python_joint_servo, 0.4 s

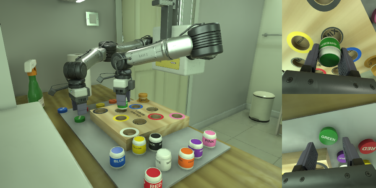R joints 87 -8 -104 38 100 -80 44, 652 53 61, -1 0 -100, 2 -100 0, 57. L joints 99 39 -109 109 92 -76 17, 492 164 101, 0 1 -100, -79 -62 0, 42. Torso joints 326. Base. Camera 878 828 366, -56 -78 -29, -81 58 1
right.servo_j([1.522, -0.133, -1.818, 0.669, 1.737, -1.388, 0.775])
right.gripper.move(0.057)
left.servo_j([1.731, 0.675, -1.901, 1.903, 1.613, -1.319, 0.299])
left.gripper.move(0.042)
torso.move(0.326)
base.move(0.000, 0.000, 0.000)

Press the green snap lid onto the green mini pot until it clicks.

right.servo_j([1.495, -0.152, -1.820, 0.625, 1.720, -1.370, 0.753])
left.servo_j([1.722, 0.645, -1.892, 1.887, 1.613, -1.318, 0.331])
left.gripper.move(0.037)
